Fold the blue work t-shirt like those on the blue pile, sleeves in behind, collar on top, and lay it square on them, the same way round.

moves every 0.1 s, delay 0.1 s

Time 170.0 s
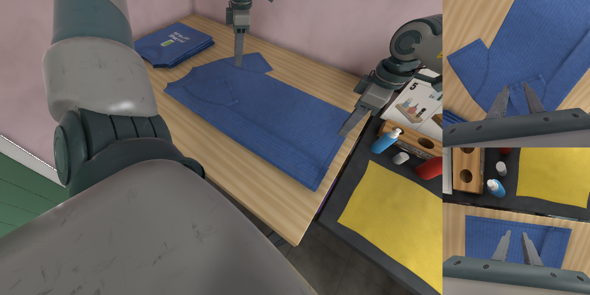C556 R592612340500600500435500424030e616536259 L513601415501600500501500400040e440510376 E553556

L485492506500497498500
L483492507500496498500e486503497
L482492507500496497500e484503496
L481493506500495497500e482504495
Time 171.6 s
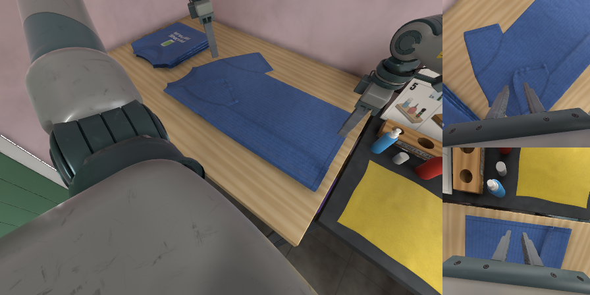C556 R592612340500600500435500424030e616536259 L491598422522598497519493402040e411525369 E553556

L499510494496499492500e489529499
L503510493496500491500e491532500
L507511491496500491500e493536501
L512512490495501491500e496538502
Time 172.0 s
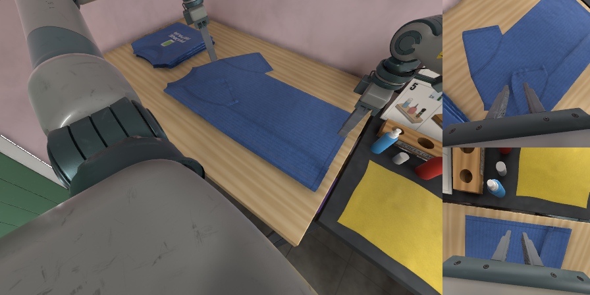C556 R592612340500600500435499424030e616536259 L491602421531595493520487403040e407534368 E553556

L517512489495502491500e501539505
L522511488495503491500e506541506
L527510487496504491500e509543507
L532508486496505491500e513543509
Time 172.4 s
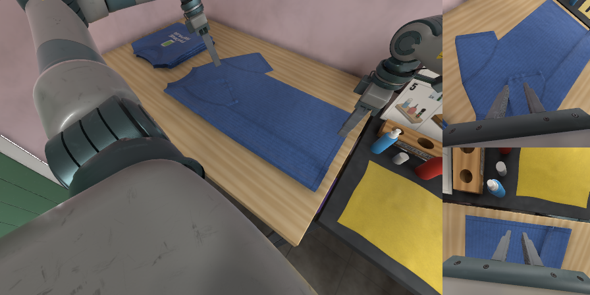C556 R592612340500600500435500424030e616536259 L496606419540591488516480403040e406545369 E553556

L536506485497506491500e517540510
L541502484497508491500e523537512
L546499483497509491500e526535512
L549496482498509491500e531532514
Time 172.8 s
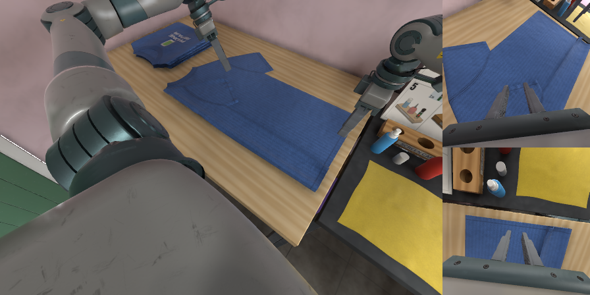C556 R592612340500600500435500424030e616536259 L506609415548586481508474404040e410556371 E553556

L551494480498510492500e534528514
L553490479499510492500e537522515
L554486478500511493500e540519515
L555482477501512493500e542514515
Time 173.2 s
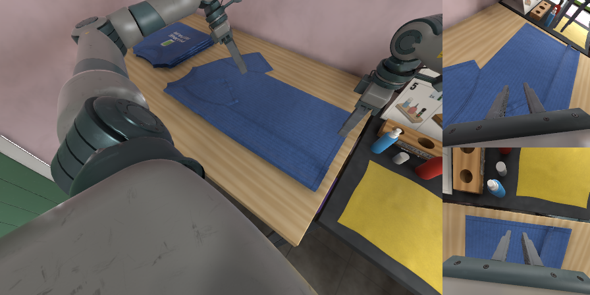C556 R592612340500600500435500424030e616536258 L522607409553581474495472404040e420565376 E553556

L555479476501513493500e545511515
L555476475502513494500e547505515
L555473474503513494500e547500514
L553471473504513495500e547496513
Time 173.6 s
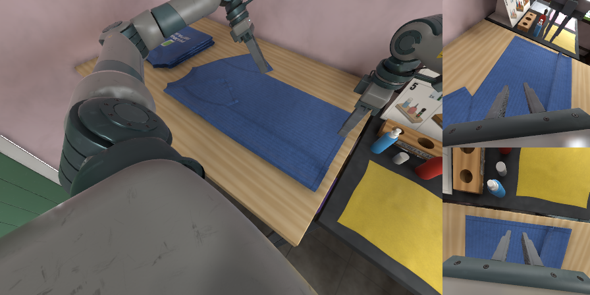C556 R592612340500600500435500424030e616536259 L540602402554577467480473406040e433568380 E553556

L551470473505513495500e547492512
L550471473505513496500e549489511
L548474474506513498500e551484510
L547479476507513499500e551482508
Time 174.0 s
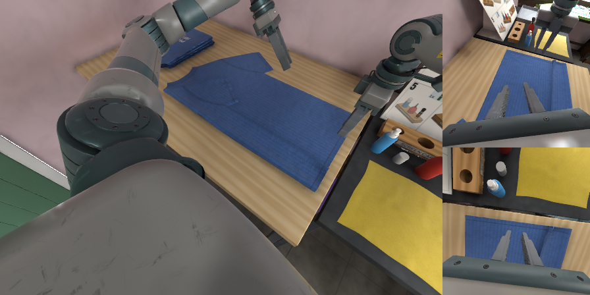C556 R592612340500600500435500424030e616536259 L557593394553576462465479409040e447566385 E553556

L545486479508512501500e551480506
L543496484508512504500e554477504
L539508490508511506500e554477502
L534518498509510508500e550479499
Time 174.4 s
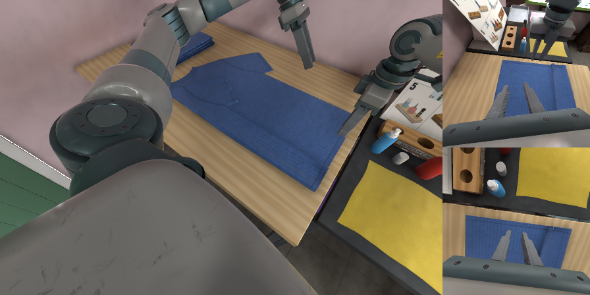C556 R592612340500600500435500424030e616536259 L572588388547579461452486413040e463560387 E553556

L527524505510508509500e548480498
L521527509510507510500e543480496
Re499502501 L516528513510506510500e541481495
Re499501501 L512526516510506510500e539482494
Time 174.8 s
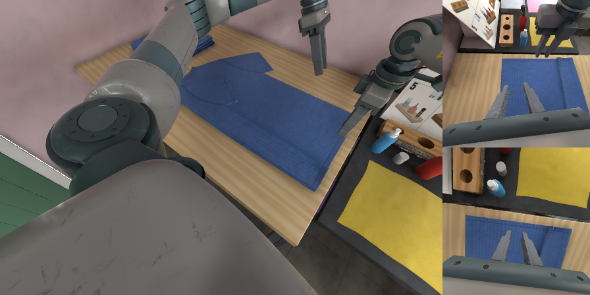C556 R592612340500600500435500424030e615536259 L582595388535587465445489417040e478553387 E553556

L508523519511505510500e537483493
L506519520511504510500e535483492
L503514521511504510500e532483491
L502511522511504509500e531484491
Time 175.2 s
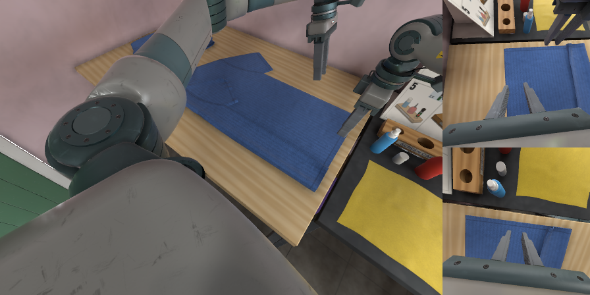C556 R592612340500600500435500424030e615536259 L585604394523593472441491420040e489547385 E553556

L500507522511504508500e527483491
L499504522511503508500e527486491
L498501522510502507500e524486491
L498499521509502507500e522489490
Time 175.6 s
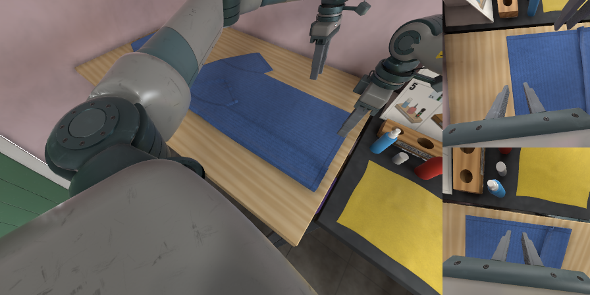C556 R592612340500600500435500424030e615536259 L585607402512598483438494422040e497541382 E553556

L497497520509502506500e520487491
L497496517508502505500e518489492
L497495516508502504500e515490493
L497494513506501504500
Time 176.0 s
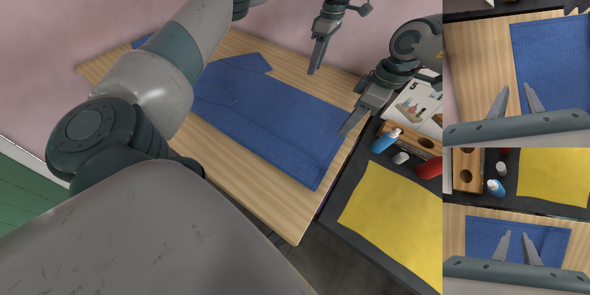C556 R592612340500600500435500424030e615536259 L585607409505600492437497423040e502537380 E553556

L497494511506501503500
L498494509504501503500
L498496506504501502500
L499497503
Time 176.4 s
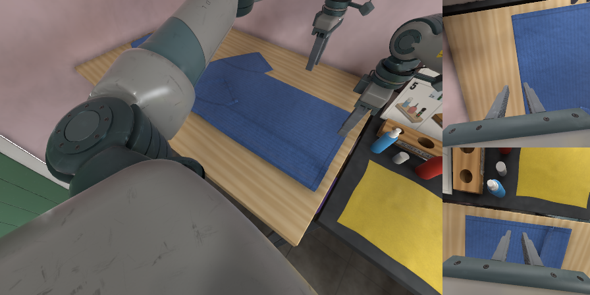C556 R592612340500600500435500424030e615536259 L584605413501600498436499424040e505534379 E553556

L499498501
hold
hold
hold
hold
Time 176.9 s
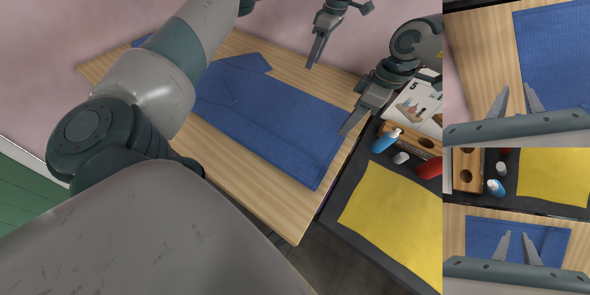C556 R592612340500600500435500424030e615536259 L584605414500600500435500424040e506534378 E553556

R501499498
R501499497 B500502500
R502499496 B500503500
R502499496 B500504500
R503499495 B500504500
R504499493 B500505500
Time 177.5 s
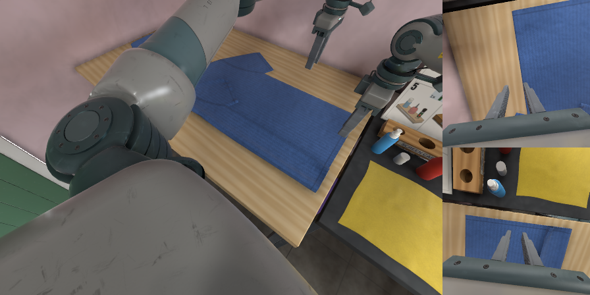C556 R592612340500600500435500424030e616536258 L584605414500600500435500424040e506534378 E553556

R505499492 B500506500
R505499491 B500507500
R506499491 B500508500
R506499490 B500508500
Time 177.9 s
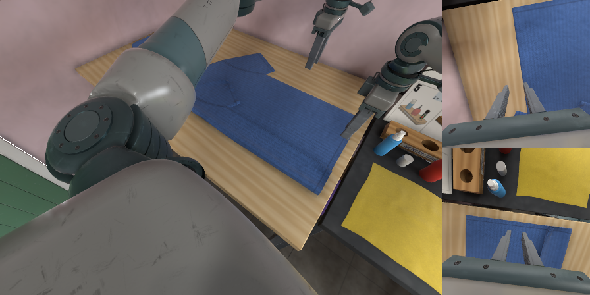C556 R594612338500600500435500424030e617535256 L584605414500600500435500424040e506534378 E553556

R507499489 B500509500
R508499488 B500510500
R509499487 B500511500
R509499487 B500512500
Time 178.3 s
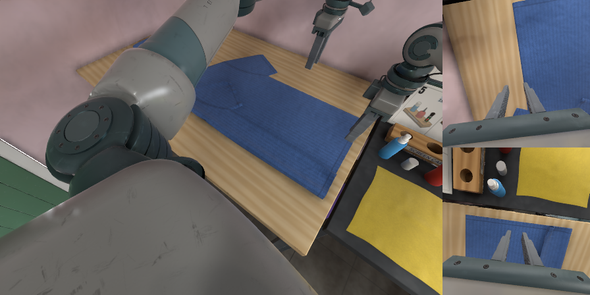C556 R596612335500600500435500424030e620535254 L584605414500600500435500424040e506534378 E553556

R510499486 B500512500
R510499485 B500513500
R511499484 B500514500
R512499483 B500514499
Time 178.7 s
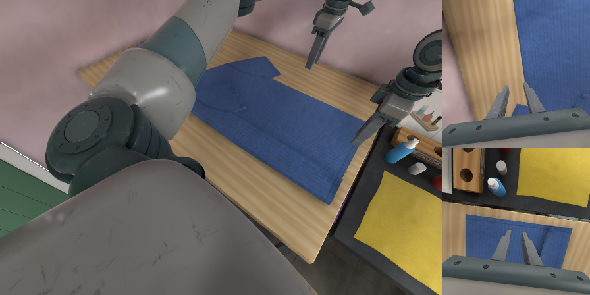C556 R599612331500600500435500424030e623535250 L584605414500600500435500424040e506534378 E553556

R511499483 B500514499
R512499482 B500515500
R512499482 B500516500
R512499482 B500516500
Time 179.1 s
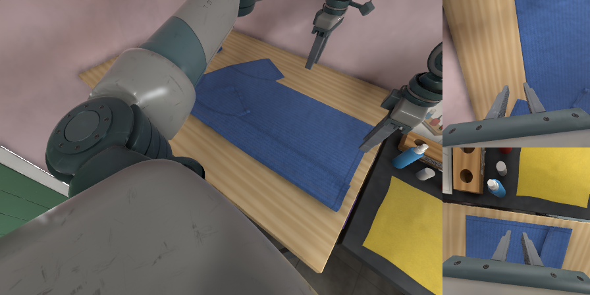C556 R603612326500600500435500424030e626535245 L584605415500600500435500424040e505534378 E553556

R513499481 B500516500
R514499480e510499483 B500517500
R514499480e509496483 B500517500
R514499480e509498483 B500517500
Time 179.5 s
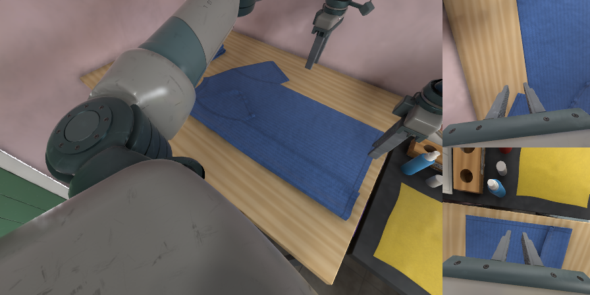C556 R607612320500600500435500424030e630534239 L584605415500600500435500424040e505534378 E553556

R514499481 B500517500
R514499480 B500518500
R514499480 B500518500
R514499479 B500518500
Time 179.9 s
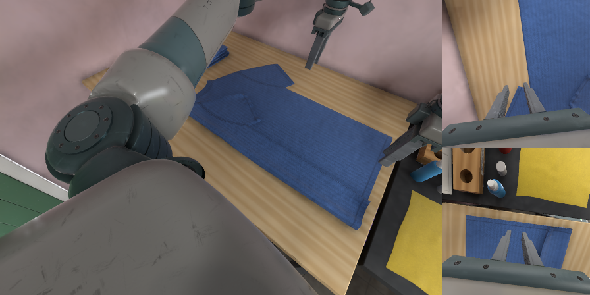C556 R612612315500600500435500424030e633533233 L584605415500600500435500424040e505534378 E553556

R514499479 B500518500
R515499479 B500518499
R514499480 B500517499
R515499480 B500517500
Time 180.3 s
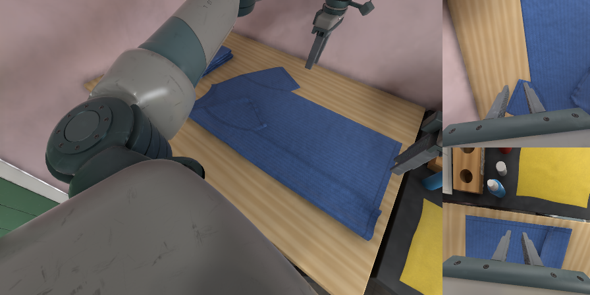C556 R616612308500600500435500424030e636533226 L584605415500600500435500424040e506534378 E553556

R514499480 B500517500
R514499480 B500517500
R513499481 B500517500
R514499481 B500517500
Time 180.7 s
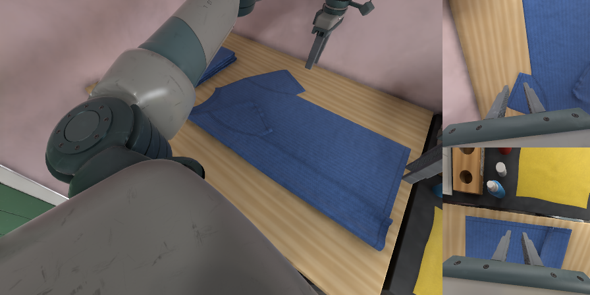C556 R621612302500600500435500424030e639534220 L584605415500600500435500424040e505534378 E553556

R513499481 B500516500
R513499481 B500516500
R512499482 B500515500
R512499483 B500515500
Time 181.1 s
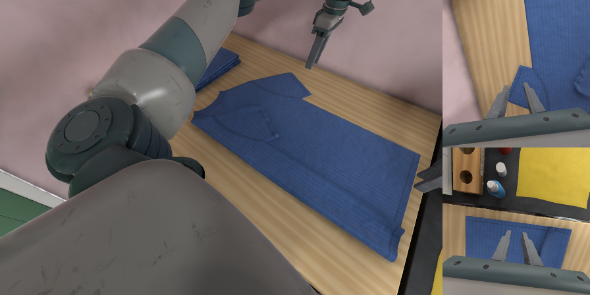C556 R625612297500600500435500424030e641534213 L584605415500600500435500424040e505534378 E553556

R511499483 B500514500
R511499483 B500514499
R511499484 B500513499
R510499485e502498489 B500512500
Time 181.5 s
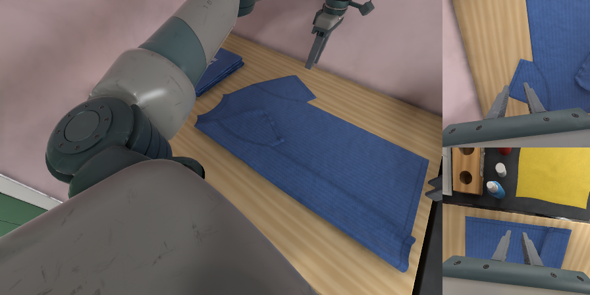C556 R629612292500600500435500424030e642534208 L584605415500600500435500424040e506534378 E553556

R510499486 B500511500
R509499487 B500511500
R508499488 B500511500
R507499489 B500510500
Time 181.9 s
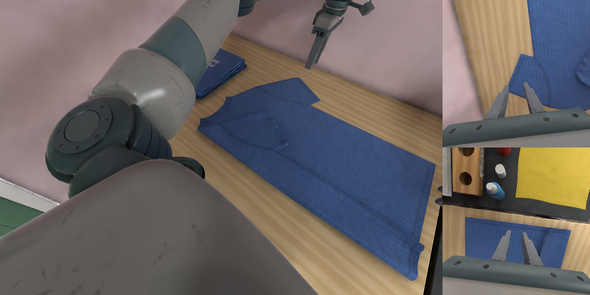C556 R633612287500600500435500424030e643534203 L584605415500600500435500424040e505534379 E553556

R507499490 B500509500
R507500490 B500508500
R506500490 B500507500
R505500491 B500506500
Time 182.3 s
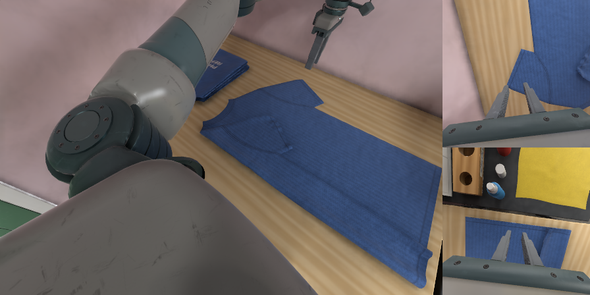C556 R635612284500600500435500424030e643534200 L584605415500600500435500424040e506534378 E553556

R504499492 B500505500
R503499494 B500504500
R503499495 B500504500
R502499496
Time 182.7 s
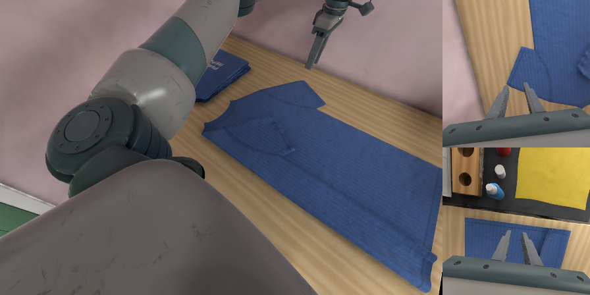C556 R637612282500600500435500424030e644534198 L584605415500600500435500424040e506534378 E553556

R501499497 B500502500
hold
R500499498
hold
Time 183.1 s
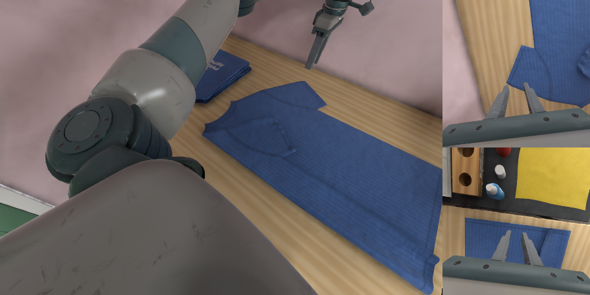C556 R637612281500600500435500424030e644534197 L584605415500600500435500424040e505534379 E553556

hold
E496499
E477496
E446492
E413487
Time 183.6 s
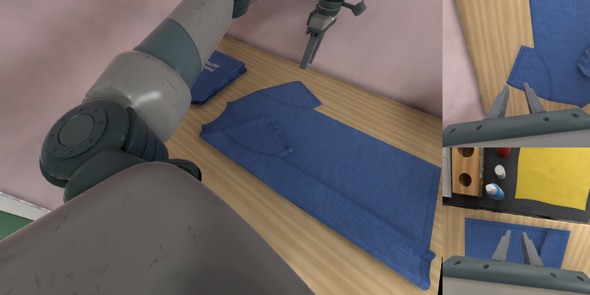C555 R635612287500600500439500421030e645534203 L575605418500600500439500421040e499534379 E550555

E391484
E387483
E402485
E434490
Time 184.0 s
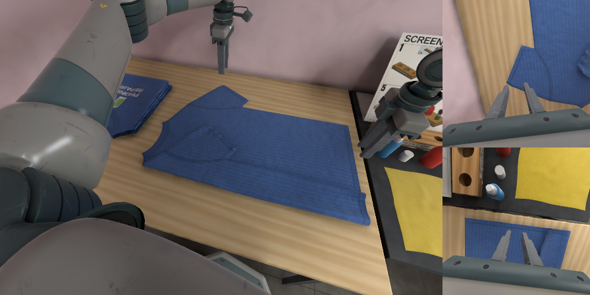C552 R598613339500600500478500402030e643536267 L488606432500600500478500402040e436535364 E525551

hold
hold
hold
hold
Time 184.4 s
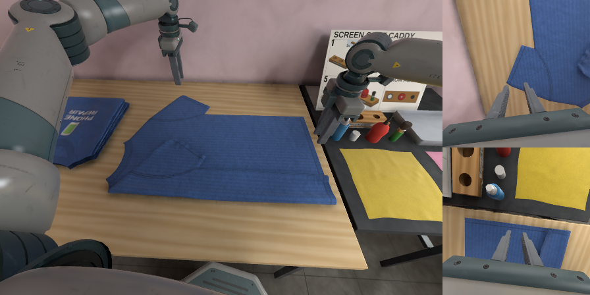C550 R578614354500600500495500400030e635536291 L454607427500600500495500400040e414536351 E515550

hold
hold
R500499505500500500510 L500501499
R500499511 L499504500
R500500519 L499508501
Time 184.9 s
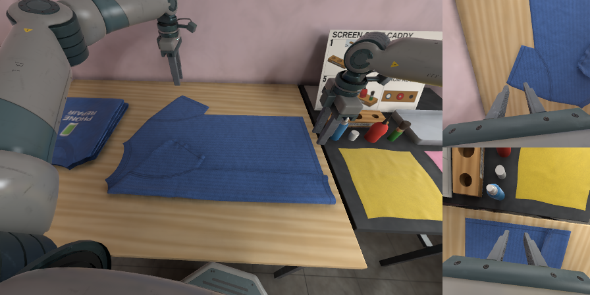C550 R578614355500600500495500400040e634536291 L454607427500600500495500400040e414536351 E515550

R501500524 L498510502
R500501528 L498511502
R501501531 L498512502
R501502533 L498514502
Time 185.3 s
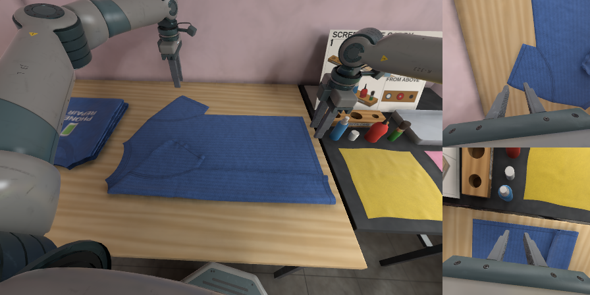C550 R578614363500600499495499400040e631537295 L453611428500600500495500400040e415538351 E515550

R501504534 L498516502
R501505535 L498517502
R501506535 L498517502
R501506534 L499517501
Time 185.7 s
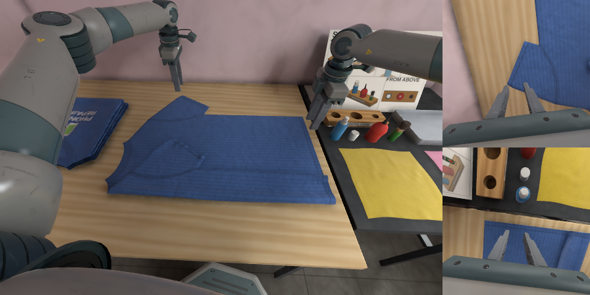C550 R579616374500600499495499400040e624539301 L453616429500600500495500400040e415541352 E515550

R501508533 L499517500
R502509532502499500500 L499517500
R502511532 L499516500
R502514530 L499516500
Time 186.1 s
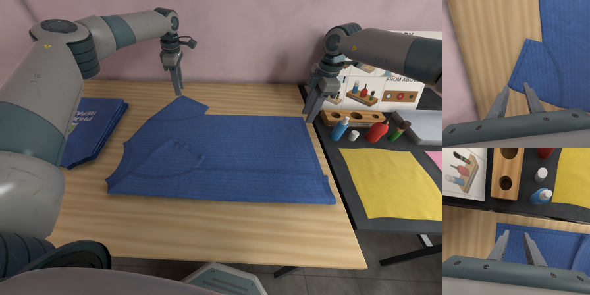C550 R579619385500600499495499400040e616542307 L452622430500600500495500400040e416545352 E515550

R501518527 L500515499
R501520520 L500514499
R501520512 L500512499e509506502
R501520505 L500510499e510505503
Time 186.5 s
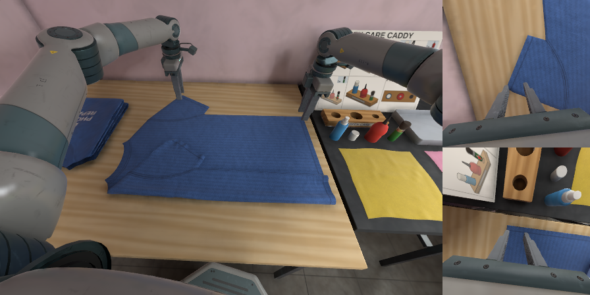C550 R579624393499600500496500400040e608547312 L452627430500600500495500400040e417548352 E515550

R501517501 L501507498e509504503
R501512499 L501504498e508507503
R500506499
L500500498500499500500
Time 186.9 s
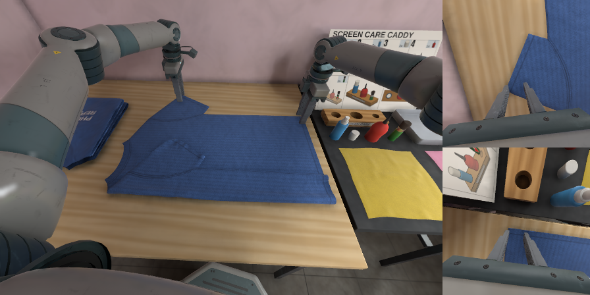C550 R579630394500600500496500400040e606550313 L452630430500600500495500400040e417548352 E515550

L500499498
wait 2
R500500498 L501499498
R500501499 L500501498
R501502499 L500502498
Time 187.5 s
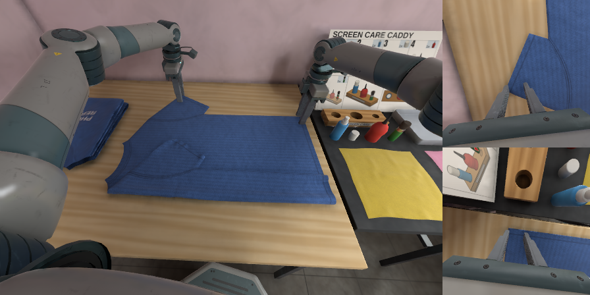C550 R579630395500600500496500400040e606551313 L452630430500600500496500400040e417549352 E515550

R501503499 L500503499
R500503498 L500503499
R500504498 L501503499
R500504498 L500503499
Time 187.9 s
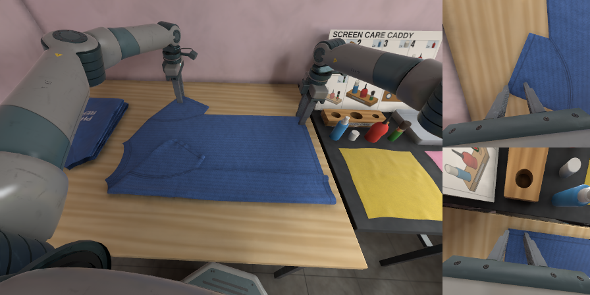C550 R579631395500600500496500400040e606551314 L452631430500600500496500400040e417549352 E515550

L500504499
L500503499
R500503499
hold
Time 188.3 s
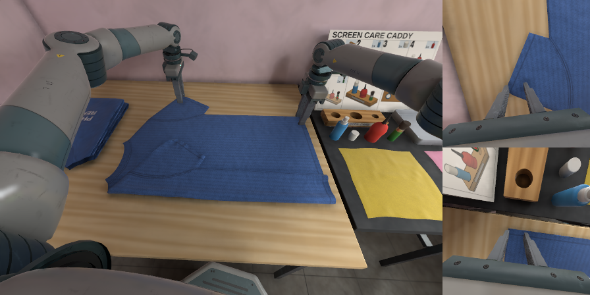C550 R579631395500600501496501400039e605552314 L452632430500600500496500400040e418550353 E515550

hold
R500503498500500500490 L500503499500500500490
R500503498500500500490 L500503499500500500490
R500503499500500500490 L500503498500500500490
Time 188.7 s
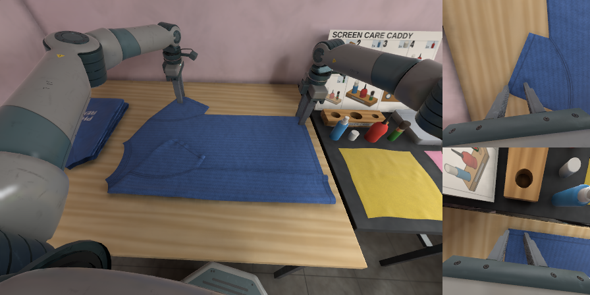C550 R579631395500600500496500400032e605552314 L452631430500600500496500400035e418550353 E515550

R501502499500500500490 L500503498500500501490
R501502499500500500490 L500502498500500501490
R501503499500500500490 L500503499500500500490
R501503499501500500492 L500503499500500500492
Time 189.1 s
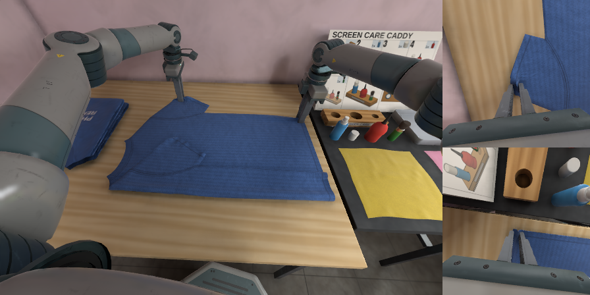C550 R579631395500600500496500400015e605552314 L452631430500600500496500400016e418550353 E515550

R500503499501500500495 L500503499500500500494
hold
R500502499
hold
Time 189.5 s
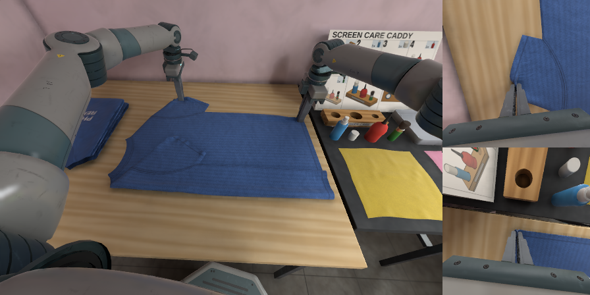C550 R579631395500600500496500400005e605552314 L452631431500600500495500400004e418550353 E515550

hold
R501503499500500500490 L500502499500500500490
hold
R501502499
L500503498
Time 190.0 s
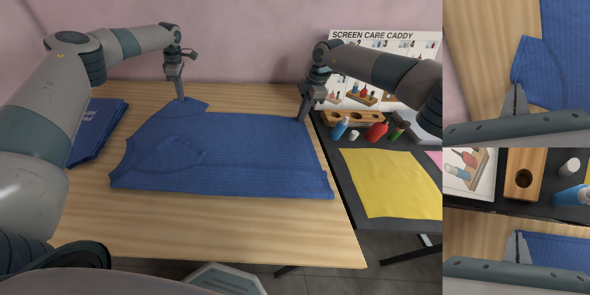C550 R579631395500600500496500400004e605552314 L452631430500600500495500400003e418550353 E515550

hold
hold
hold
R500503499
hold
hold
R501502499
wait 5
R501501499 L499497497
R500499499 L499492496
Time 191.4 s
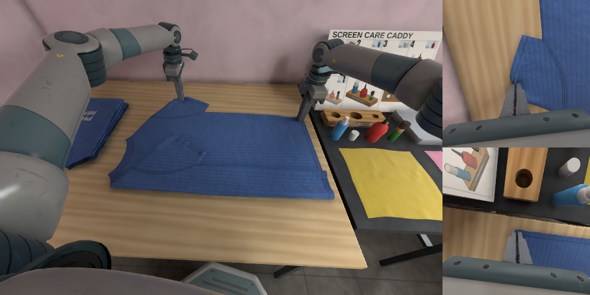C550 R579631395500600500496500400004e605552314 L452631430500600500495500400003e418550353 E515550

R500497498 L499486495
R500494497 L500481494
R501492496500501501500 L500478492
R501491496 L500477490
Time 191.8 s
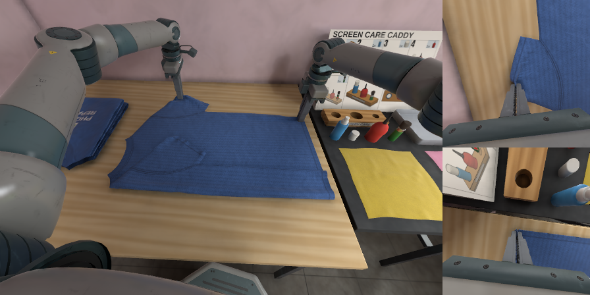C550 R579630394500600500496500400004e606551313 L452628429500600500495500400003e416548352 E515550

R500491496 L499476488
R500491495 L500475487
R500490495 L500475486
R501490494501500500500 L499474485501499500500e488485495
